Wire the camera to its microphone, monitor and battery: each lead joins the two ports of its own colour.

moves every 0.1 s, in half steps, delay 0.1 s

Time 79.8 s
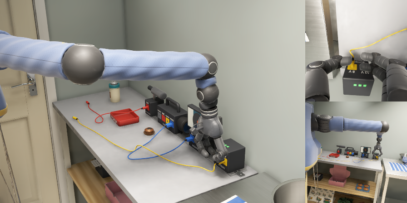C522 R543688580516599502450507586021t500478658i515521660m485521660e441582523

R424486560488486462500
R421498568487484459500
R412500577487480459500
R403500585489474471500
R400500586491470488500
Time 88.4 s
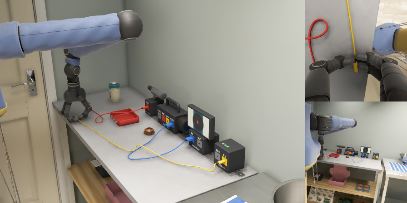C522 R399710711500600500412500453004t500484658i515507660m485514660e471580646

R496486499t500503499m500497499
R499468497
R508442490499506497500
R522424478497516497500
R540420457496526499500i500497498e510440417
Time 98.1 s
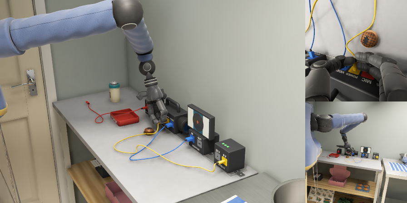C522 R503698670522592467462539584003t500485659i515508660m485513660e472560609

Rt500495500i500511500m500506500
hold
Rt500499500
hold
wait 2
R486476504t500497500i500502500m500503500
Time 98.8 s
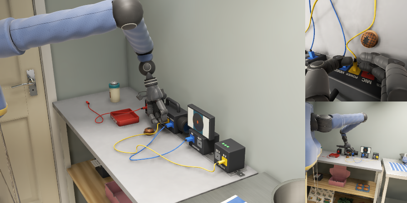C522 R503698670522592467462539584016t500480658i515519660m485519660e472560609

R473456510500498500500
R453444526508490501500t500498500i500502500m500502500
R437450542518482498500e492474461
R425468552534472493500e491488423
R421486563547464487500e492518383
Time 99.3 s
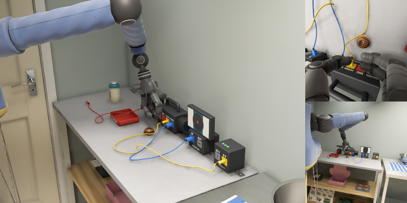C522 R493688677526594477455532583021t500478658i515521660m485521660e470554600

R418498567552458484500e494566371
R416500572546456482500e496576391
R413500580525454488500e504550465
R407498590507450492500e510516539
R405498596494448494500e513496579
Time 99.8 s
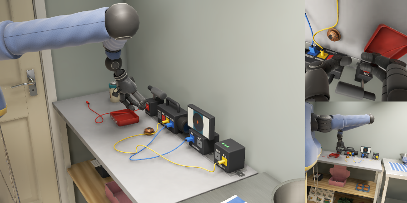C522 R472688697537591521428514568021t500478658i515521660m485521660e470563589

R406500594492448493500e510492586
R408498589490446492500
R409498585490446492500
R408498587490446492500e500494597
R408500589490448492500e495492604
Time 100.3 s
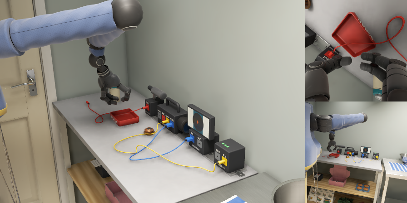C522 R449688721532590529406525525021t500478658i515521660m485521660e472560617

R407498590493448491500e491498605
R407498590492450493500e488502602
R412498590481454500500e476488617
R416498589469458510500e466484628
R418498590457462519500e456484639
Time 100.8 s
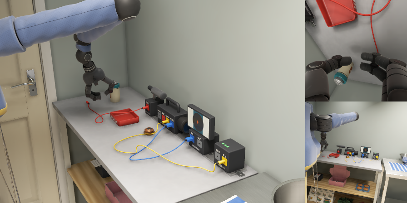C522 R424689747519594526407526475021t500478658i515521660m485521660e466556650

R422506585454466524500e454514639
R429524575460472522500e457538625
R442540558475478517500
R463546534488488511500
R483540513497496503500
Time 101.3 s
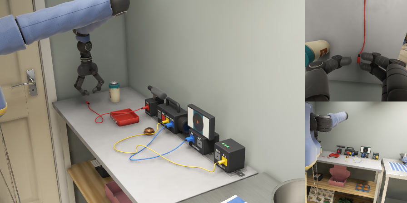C522 R408695763501600501413501450021t500478658i515521660m485521660e456563679

R496524501
hold
R497500501
hold
hold
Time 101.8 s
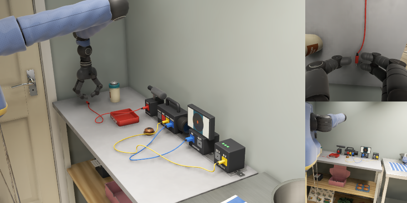C522 R407700763500600500414500450021t500478658i515521660m485521660e456566680

hold
hold
R500498500
hold
hold
